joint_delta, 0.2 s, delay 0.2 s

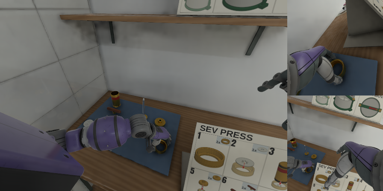R joints 113 53 -64 126 87 -82 73, 395 -75 425, -6 33 -94, 98 18 0, 72, tips 15 -12 123, 15 106 124, 6 44 75, -10 40 66. L joints 33 46 -42 113 35 -58 18, 425 149 25, 0 0 -100, -87 50 0, 58, tips 15 -11 125, 24 -84 126, 6 -84 125, -10 -40 61. Torso joints 511. Base. Camera 110 47 571, 68 43 -59, 54 -84 0

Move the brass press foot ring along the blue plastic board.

R500500500500500500500499t500500500i500500500m500500500r500500500 L503558527515565512476485t502471494i498516498m500516496r500499496
